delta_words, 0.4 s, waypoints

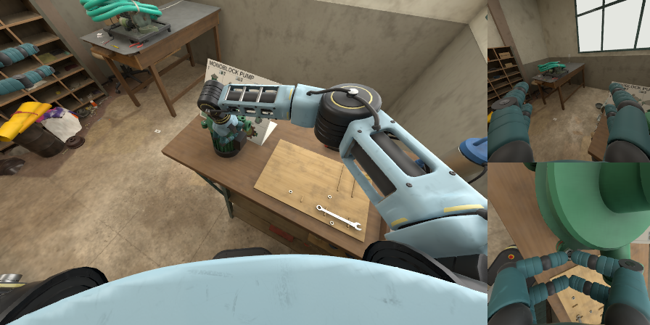R -49 481 429, 14 95 27, 70 -29 66, 3, tips 19 -9 110, 19 11 111, -19 7 109, -19 -7 109. L -455 149 320, -12 7 99, 98 14 11, 112, tips 19 66 131, 19 -66 131, -19 -66 131, -19 66 131. Base. Camera 676, 0 84 54, 100 0 0

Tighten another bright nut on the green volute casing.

R left 8 down 3 near 3 tipaway 4 cw 28 tipleft 8 close 3t500516483i500475470m500479475r500522476 L right 1 away 1 tipaway 0i500500500m500500500 B500500500
